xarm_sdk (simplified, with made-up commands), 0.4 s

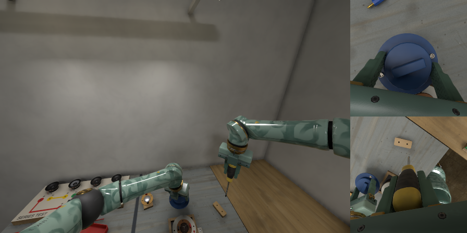R 553 -138 295, 3 -1 -100, -41 -91 0, 29. L 553 81 95, 29 -9 -95, -16 -99 5, 72. Base. Camera 135 18 688, 92 18 -35, 20 -98 0
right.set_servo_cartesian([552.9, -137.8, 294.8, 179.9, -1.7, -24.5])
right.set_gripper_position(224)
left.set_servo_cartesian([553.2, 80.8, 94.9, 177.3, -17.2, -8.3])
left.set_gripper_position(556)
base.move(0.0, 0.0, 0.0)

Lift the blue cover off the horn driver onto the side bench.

right.set_servo_cartesian([552.6, -137.9, 295.2, 179.9, -1.6, -24.5])
right.set_gripper_position(0)
left.set_servo_cartesian([557.1, 83.7, 48.9, 176.9, -16.3, -8.4])
left.set_gripper_position(537)
base.move(0.2, -0.1, 0.0)
